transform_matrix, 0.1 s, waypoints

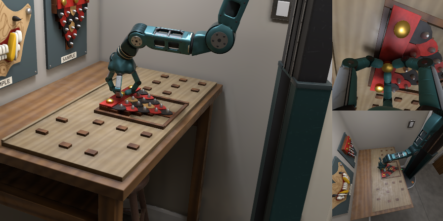R 471 -111 46, 0 0 -100, -81 58 0, 24, tips 0 -20 137, 18 10 136, -17 10 137. Base. Camera 336 1295 601, -2 -92 -39, -100 -1 7
matrix: -0.585 -0.811 0.002 0.471 -0.811 0.585 -0.002 -0.111 0.001 -0.003 -1.000 0.046; gripper: 0.024; thumb: 0.000 -0.020 0.137; index: 0.018 0.010 0.136; middle: -0.017 0.010 0.137
base: 0.000 0.000 0.000

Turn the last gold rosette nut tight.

matrix: -0.750 -0.662 0.004 0.471 -0.662 0.750 0.002 -0.111 -0.004 -0.001 -1.000 0.045; gripper: 0.007; thumb: 0.000 -0.016 0.134; index: 0.010 0.006 0.132; middle: -0.009 0.005 0.132
